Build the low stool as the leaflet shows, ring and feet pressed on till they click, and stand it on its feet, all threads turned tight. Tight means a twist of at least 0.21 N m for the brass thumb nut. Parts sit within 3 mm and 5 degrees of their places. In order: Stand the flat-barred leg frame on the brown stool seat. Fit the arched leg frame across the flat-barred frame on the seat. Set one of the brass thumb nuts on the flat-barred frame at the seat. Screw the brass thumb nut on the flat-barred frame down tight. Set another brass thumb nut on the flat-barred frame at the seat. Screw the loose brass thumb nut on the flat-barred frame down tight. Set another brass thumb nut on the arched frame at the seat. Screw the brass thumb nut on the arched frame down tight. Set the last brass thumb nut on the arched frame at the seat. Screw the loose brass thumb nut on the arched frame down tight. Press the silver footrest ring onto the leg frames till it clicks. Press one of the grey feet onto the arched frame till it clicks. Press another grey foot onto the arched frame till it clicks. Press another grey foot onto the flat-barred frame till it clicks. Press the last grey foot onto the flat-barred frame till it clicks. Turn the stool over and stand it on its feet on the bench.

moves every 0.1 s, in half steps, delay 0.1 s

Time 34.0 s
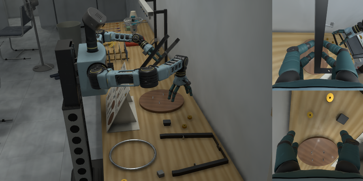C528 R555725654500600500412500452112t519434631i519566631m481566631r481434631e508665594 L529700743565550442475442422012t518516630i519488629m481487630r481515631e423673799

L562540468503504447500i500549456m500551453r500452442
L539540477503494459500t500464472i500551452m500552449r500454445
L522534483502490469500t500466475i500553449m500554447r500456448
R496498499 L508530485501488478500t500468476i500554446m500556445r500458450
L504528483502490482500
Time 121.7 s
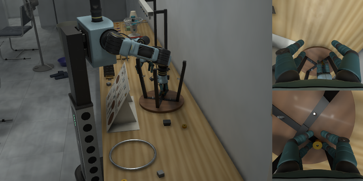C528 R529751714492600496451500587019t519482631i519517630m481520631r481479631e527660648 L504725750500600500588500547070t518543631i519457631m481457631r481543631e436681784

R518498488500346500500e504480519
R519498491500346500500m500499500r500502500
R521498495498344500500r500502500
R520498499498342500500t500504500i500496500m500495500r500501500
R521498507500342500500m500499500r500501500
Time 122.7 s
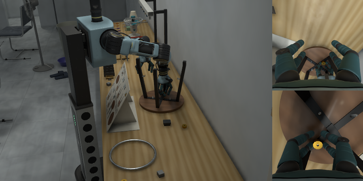C528 R535751712504600491412500453013t519485630i519514630m481520631r481481631e527656652 L504725750500600500588500547070t518543631i519457631m481457631r481543631e436681784

R476498497500654500500i500491495r500519492
R477498503500654500500i500496498
R477498507500656500500t500496502i500505503m500490497r500510497
R478498511500656500500i500506503m500491497r500509497e497510494
R482498516502658500500t500494502i500509503m500495498r500505498
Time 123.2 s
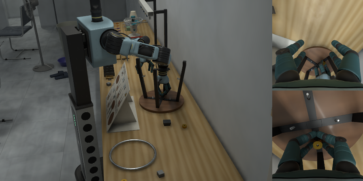C528 R531751712495600492415500553000t519491628i519505626m481518631r481482631e527659650 L504725750500600500588500547070t518543631i519457631m481457631r481543631e436681784

R488498511500606500500t500493502i500511504m500499500r500501500
R496498499500514500500t500493502i500511503m500501500r500499500
R505498491500426500500m500501500
R510498485500372500500
R514500484500352502500r500501499
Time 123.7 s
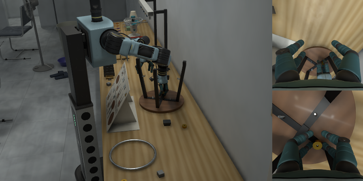C528 R529751714492600495451500587020t519481631i519518631m481520631r481479631e527660649 L504725750500600500588500547070t518543631i519457631m481457631r481543631e436681784

R518500486500346502500r500502499
R519498491500350500500r500503499
R519498494500356500500
R516498498500366500500t500505500i500496500r500499500
R516500502500376500500
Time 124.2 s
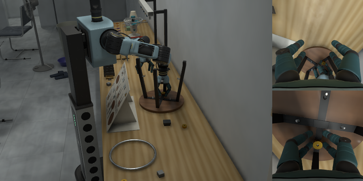C528 R533751711499600491400500504023t519481631i519520631m481521631r481479631e527657650 L504725750500600500588500547070t518543631i519457631m481457631r481543631e436681784

R512498504500402500500t500504500i500496500m500499500
R508498503500438498500t500503499i500495499m500493499r500507499
Rt500507497i500489496m500486496r500515496
Rt500511495i500483493m500479493r500521493
R498498498500498500500i500485493m500479492r500520492
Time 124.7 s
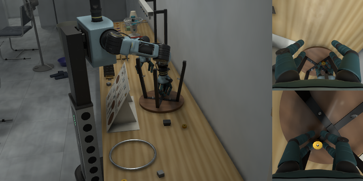C528 R536751712505600492416500445010t519487630i519513630m481519631r481481631e527656651 L504725750500600500588500547070t518543631i519457631m481457631r481543631e436681784

hold
R498500498500508500500t500493503i500510504m500496500r500504500
R493500495500550500500r500505500
R487500494500596500500m500494500r500506500e498504502
R481500493500634500500t500497501m500493499r500507500
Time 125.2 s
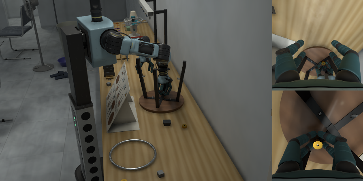C528 R536751712505600491414500450005t519488630i519510629m481519632r481481631e527656651 L504725750500600500588500547070t518543631i519457631m481457631r481543631e436681784

R476500497500650500500m500492499r500508499
R476500501500656500500m500491498
R477502505500656500500m500490497r500509497
R479502509500652500500m500490497r500510497
R482502512500646500500t500495500i500505500m500495497r500506497
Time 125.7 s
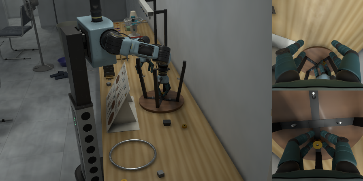C528 R532751712496600492410500544013t519486631i519515631m481519633r481481633e527658650 L504725750500600500588500547070t518543631i519457631m481457631r481543631e436681784

R486500512500630500500
R490500511500602500500
R496500501500524500500m500496497r500506497
R501498492502444500500
R506498485502382500500
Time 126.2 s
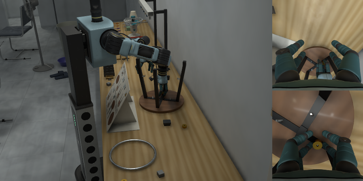C528 R529751714491600497467500595022t519481631i519519631m481519631r481481632e527660649 L504725750500600500588500547070t518543631i519457631m481457631r481543631e436681784

R512498484500356500500
R516498486500348500500
R518498488498346500500
R521498495500344500500m500496499
R520498499500344500500t500504500i500496500m500499500r500503499
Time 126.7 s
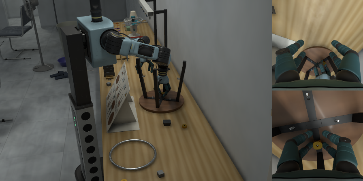C528 R532751712497600491406500533023t519481631i519519631m481519630r481480631e527658650 L504725750500600500588500547070t518543631i519457631m481457631r481543631e436681784

R520498503500342500500m500501501r500501500
R517498506500358500500t500504500i500496500r500499500e502482512
R506498503500438500500t500501499i500497499m500496499r500505499
R494500497498532500500t500504498i500492497m500488496r500513496
R485500492500606498500t500508496i500485494m500481493r500520493
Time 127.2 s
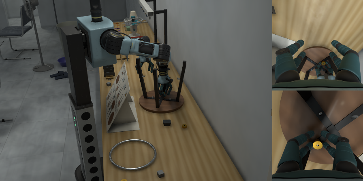C528 R536751712505600492419499442015t519485631i519516631m481521631r481479631e528655652 L504725750500600500588500547070t518543631i519457631m481457631r481543631e436681784

R479498491500642498500t500509496i500485493m500480492r500520492
R476498495500652500500i500490495
R476498499500654500500t500503499i500496498
R477498503500654500500t500496502i500505502m500491497r500511496
R477498507500656500500t500493503i500510504m500496499r500505498
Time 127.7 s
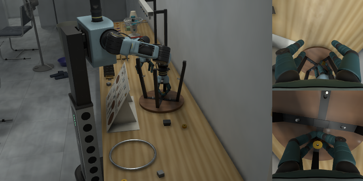C528 R533751712498600491403500523000t519491627i519504626m481518631r481481631e527658650 L504725750500600500588500547070t518543631i519457631m481457631r481543631e436681784

R480498511500658502500t500493503i500510504m500497500r500504499
R484498514502642502500t500493502i500510503m500499500r500502499
R491498505500562502500t500495501i500509502m500501500r500501500
R501498494500468500500t500496501e501492506
R508500487500394500500
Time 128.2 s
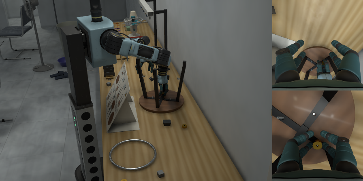C528 R529751714491600497463500593017t519482631i519516630m481520631r481480631e526661648 L504725750500600500588500547070t518543631i519457631m481457631r481543631e436681784

R512500484500358500500
R516498486500348500500
R517498490500354500500m500499500
R513498494500394500500r500502499
R506498497500440500500r500502499
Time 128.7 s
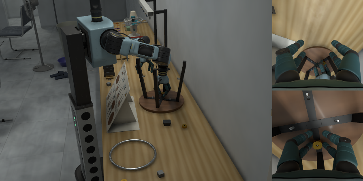C528 R532751712497600491406500534023t519480631i519520631m481521631r481479631e527658650 L504725750500600500588500547070t518543631i519457631m481457631r481543631e436681784

hold
R498500498500492500500
Rr500503500
hold
hold
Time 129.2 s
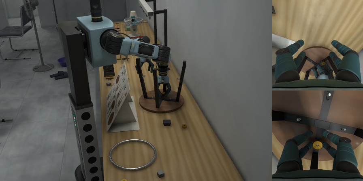C528 R533751711499600491400500508023t519480631i519520631m481521631r481479631e527657651 L504725750500600500588500547070t518543631i519457631m481457631r481543631e436681784

R496500497500512500500t500498500i500502500m500501500r500501499
R496500497500522500500t500505500i500496500m500499500r500502499
R496500497500522500500
R496500499500516500500m500499500r500501500
Rt500505500i500496500
R498500500500506498500i500496500
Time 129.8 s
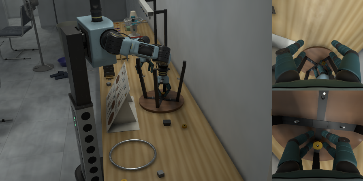C528 R533751711498600491402500518016t519485631i519517631m481521631r481479631e527658650 L504725750500600500588500547070t518543631i519457631m481457631r481543631e436681784

R498500498i500496501
R498500498500508500500t500505498i500494498m500491498r500509498
R494498499500528500500t500516492i500477488m500473488r500527488
R492498501500550500500t500526483i500464473m500458473r500542474
R490498503500568500500t500524483i500465471m500456468r500544468
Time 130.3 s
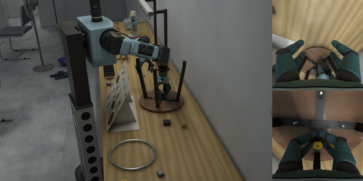C528 R532751711498600491403500524000t519493629i519508629m481518631r481481631e527658650 L504725750500600500588500547070t518543631i519457631m481457631r481543631e436681784

R490498503500574500500t500519487i500471477m500460473r500541473
R492498503500558500500t500510493i500481486m500468482r500532482
Rt500493501i500502499m500488495r500513495
R496498499500516500500t500481504i500518504m500503500r500498500
R496498499500508500500t500481504i500521505m500505501r500496501
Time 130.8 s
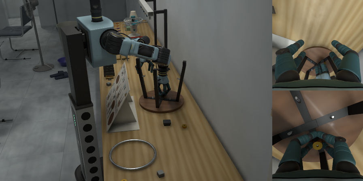C528 R531751712494599492421500561000t519493627i519505626m481518631r481481631e526659650 L504725750500600500588500547070t518543631i519457631m481457631r481543631e436681784

Ri500517504m500505500r500496500
R498498498500504500500t500495500m500504500r500497500
Rm500502500
R498498498502504500500t500501500i500501500r500499500
Rm500499500r500501500
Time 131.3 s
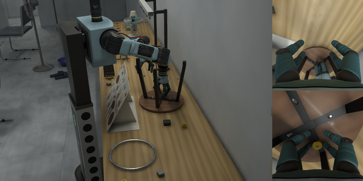C528 R531751712494599492423500564032t519475631i519524631m481523631r481477631e526659650 L504725750500600500588500547070t518543631i519457631m481457631r481543631e436681784

Ri500499500r500501500
R498500498t500501500
hold
Rt500501500i500499500
hold
Rt500502499i500497499m500496499r500504499
R500500498498504498500t500507498i500489497m500489497r500511497
R503500496498484498500t500512496i500482494m500481493r500519493
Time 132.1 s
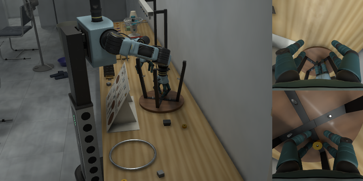C528 R530751712493600493424500565029t519477631i519523631m481522631r481478631e527660649 L504725750500600500588500547070t518543631i519457631m481457631r481543631e436681784

R507498495500444498500t500499501i500502501m500503501r500498501
R511498491500406500500r500496501
R515498492500384500500m500504501
R513498494500398500500t500503501i500498502m500501501r500499501
R508498497500434500500t500509500i500496500
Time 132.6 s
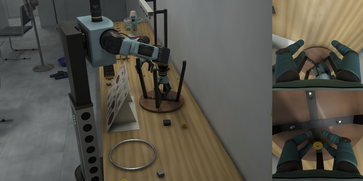C528 R532751711497600491405500531025t519479631i519520631m481522631r481478631e527659650 L504725750500600500588500547070t518543631i519457631m481457631r481543631e436681784

Rt500505500i500495500r500501500
Rt500505500i500495500
R498500498500500500500t500503500i500495500m500500499r500500499
Rt500505498i500493497m500490497r500509497
R496500497500516500500t500518491i500474485m500469486r500531486
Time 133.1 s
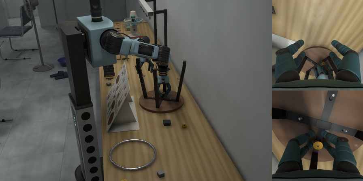C528 R534751711500600490400500503011t519487631i519514631m481522632r481479631e527658651 L504725750500600500588500547070t518543631i519457631m481457631r481543631e436681784

R494498499500540500500t500500501i500499500m500500501r500504500
R490498501500562500500t500508497i500487495m500481493r500517494e500500502
R488498500500576500500t500503499i500495498m500487495r500511496
R490498501500568500500t500502498i500496498m500488495r500510496
R492498501500546500500t500494501i500505501m500494498r500504499
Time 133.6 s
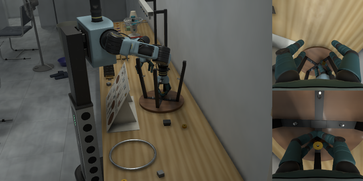C528 R532751711497600491405500530000t519493629i519505628m481520631r481482631e527658651 L504725750500600500588500547070t518543631i519457631m481457631r481543631e436681784

R496498499500524500500t500487502i500514503m500501500r500498500
R498498500500512500500t500486502i500517503m500503500r500496500
Rr500496500
R498500498500504500500
R498500498500504500500
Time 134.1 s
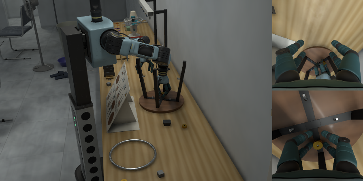C528 R531751712495599491413500549024t519479631i519519631m481522631r481478631e527658650 L504725750500600500588500547070t518543631i519457631m481457631r481543631e436681784

hold
hold
R498498498500502498500
hold
Rr500501500
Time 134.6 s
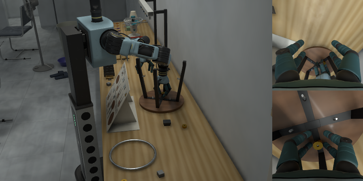C528 R531751712495599491414500551028t519478631i519522631m481523631r481477631e527659650 L504725750500600500588500547070t518543631i519457631m481457631r481543631e436681784

hold
hold
R498498500502502502500m500499500
R498498500502498502500
R502500498502460502500
R509500495500414500500
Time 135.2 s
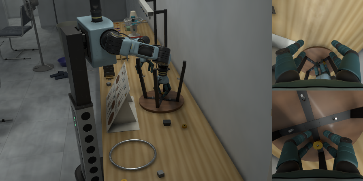C528 R531751712495600492414500551028t519478631i519522631m481522631r481478631e527658650 L504725750500600500588500547070t518543631i519457631m481457631r481543631e436681784

R515498494500380500500
R517498496500372500500t500506500i500495500m500495500r500505500
R512498498500406500500t500505499i500494499m500494499r500506499
Rt500518492i500473488m500473488r500527488
R502498498500482500500t500530482i500456469m500455468r500544469
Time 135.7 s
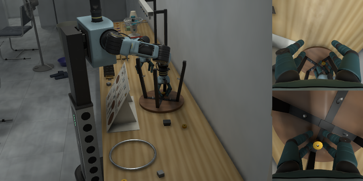C528 R534751712501600491401499483019t519482630i519518630m481520631r481480631e527657651 L504725750500600500588500547070t518543631i519457631m481457631r481543631e436681784

R499498496500504500500t500535474i500453453m500447449r500552450
R493498495500544500500t500524483i500467468m500449454r500550455
R487498492500586500500t500518488i500473477m500455464r500544465
R482498498502618500500t500523485i500471474m500466469r500534469
R480500499500628500500t500527481i500468469m500463463r500538463
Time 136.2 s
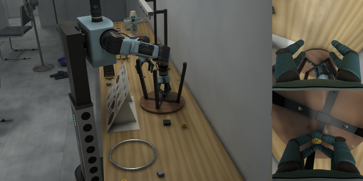C528 R534751712499600491400500505000t519493625i519499621m481503624r481496624e527657651 L504725750500600500588500547070t518543631i519457631m481457631r481543631e436681784

R482502498500598500500t500520489i500477482m500471477r500530477
R486502496500560500500t500501500i500501502m500495498r500506497
R491502493500528500500t500487505i500521509m500517506r500484505
R493504493500514502500t499486504i500523508m500519505r500482505
Rt499487504i500520507m500516504r500481505
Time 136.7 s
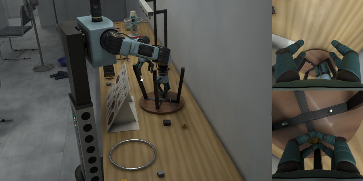C528 R531750713495600492415500553003t519488628i519507626m481510628r481493627e527659650 L504725750500600500588500547070t518543631i519457631m481457631r481543631e436681784

R499506492500506500500t499488503r500481505
R501506490500506500500t499491502r500480505
R501504490r500479505
Rr500479504
Rr500478504
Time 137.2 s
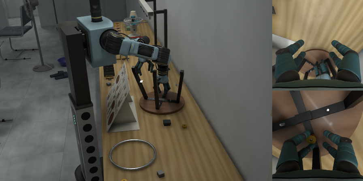C528 R531750713495600493417500555032t518474632i519522631m481522631r481485629e527659650 L504725750500600500588500547070t518543631i519457631m481457631r481543631e436681784

Rt500500501r500477504
Rt500501500i500498500m500499500r500487504
Rt500507498i500491497m500491498r500502500
Rt500512496i500484495m500484495r500512497
R498498498500500500500
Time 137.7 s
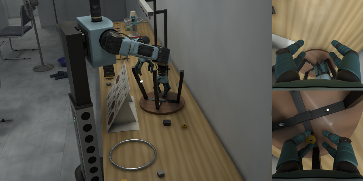C528 R531751713495600493417500556025t519477631i519518630m481519630r481483629e527659650 L504725750500600500588500547070t518543631i519457631m481457631r481543631e436681784

Rt499509498i500492497m500491497
Rm500497499
hold
hold
hold
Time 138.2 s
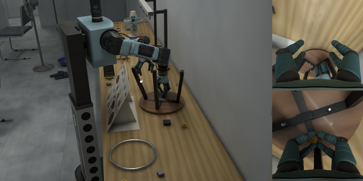C528 R531750713495600493417500555005t519487629i519508626m481507626r481489628e527659650 L504725750500600500588500547070t518543631i519457631m481457631r481543631e436681784

hold
R498498498500500500500
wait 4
Rt500498500i500502501m500502501r500501499
Rt500494501i500508503m500508503r500494501
Rt500489502i500515504m500515504r500487502
Rt500488503i500516504m500516504r500485503
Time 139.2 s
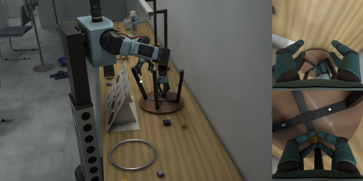C528 R531750713495600493417500555006t519487628i519510627m481509627r481489628e527659650 L504725750500600500588500547070t518543631i519457631m481457631r481543631e436681784

Rt499487503r500485503
Rt499489502r500487502
R505502495t499491501r500487502
Rt499492501r500487502
R505500493500502500500r500488502
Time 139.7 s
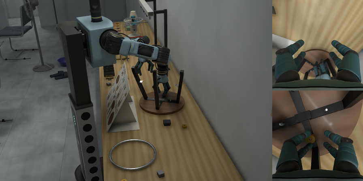C528 R530750713495600493417500555033t519475631i519525631m481525631r481478630e527659650 L504725750500600500588500547070t518543631i519457631m481457631r481543631e436681784

R505496491500504500500t499494501r500488502
R506488489
R503476490t499496501
R503474490t499498501
R499480494t500501499i500497499m500498499r500500499
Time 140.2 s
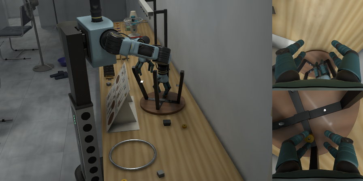C528 R531748713495600493417500556039t518470632i519525631m481525631r481471632e528658649 L504725750500600500588500547070t518543631i519457631m481457631r481543631e436681784

Rt500512497i500485496m500485496r500520496
Rt501505499i500501500m500501500r500505499
Ri500501500m500501500r500503499
Ri500508502m500508502r500497501
hold
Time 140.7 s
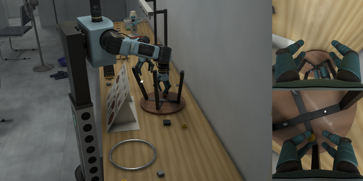C528 R531746712495600493418500557027t518476630i519519630m481519630r481477630e528657648 L504725750500600500588500547070t518543631i519457631m481457631r481543631e436681784

hold
R504498486500488500500
R509500475500474500500
R515502464498460500500
R518506458498456500500
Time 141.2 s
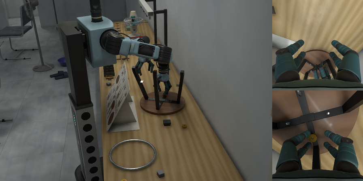C528 R532746710495600492413500550034t519475631i519525631m481525631r481475631e529656647 L504725750500600500588500547070t518543631i519457631m481457631r481543631e436681784

R512512467498466500500
R507518481
R501522490500492500500
R499522496
hold
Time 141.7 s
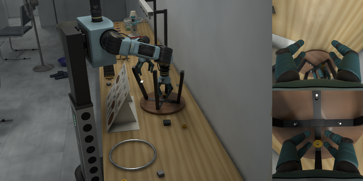C528 R534749705497599490406500534034t519475631i519525631m481525631r481475631e529657644 L504725750500600500588500547070t518543631i519457631m481457631r481543631e436681784

hold
hold
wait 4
R498500500500504500500t500503499i500494498m500493498r500506498
R498502500500502500500t500514496i500478492m500477492r500522492
R500502498500484500500t500506498i500490497m500489497r500510497
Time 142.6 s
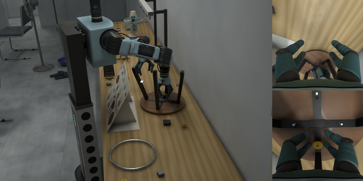C528 R534751705497600491406500534033t519475631i519525631m481525631r481475631e529658644 L504725750500600500588500547070t518543631i519457631m481457631r481543631e436681784

R504502499500464500500t500514495i500478491m500477490r500522491
R505500497500464500500t500521489i500470481m500461476r500539477
R503500496500478500500t500532478i500459462m500449454r500551455
Rt500525482i500468469m500450453r500550454
R499500494500500500500t500520487i500474477m500453461r500546462
